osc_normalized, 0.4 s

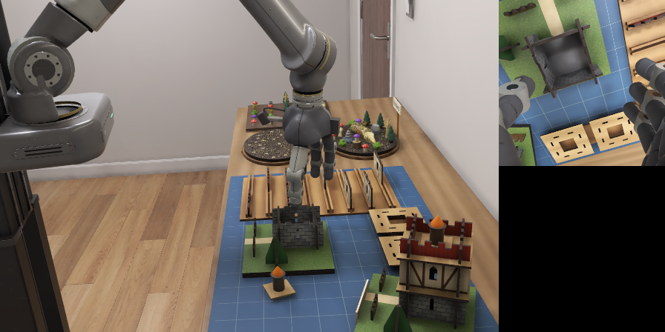R 567 -108 143, -4 9 -99, 49 87 6, 114, tips 0 -69 177, 30 69 179, 0 69 179, -30 67 179. Base. Camera 357 -1173 624, 8 92 -37, 99 -12 -8

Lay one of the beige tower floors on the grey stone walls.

[0.227, -0.147, 0.017, -0.020, -0.007, -0.339, -0.66, 0.000, -0.016, -0.002, 0.000, 0.000, 0.000, 0.000, 0.000, 0.000, 0.000, 0.000, 0.000, 0.000, 0.000, 0.000]
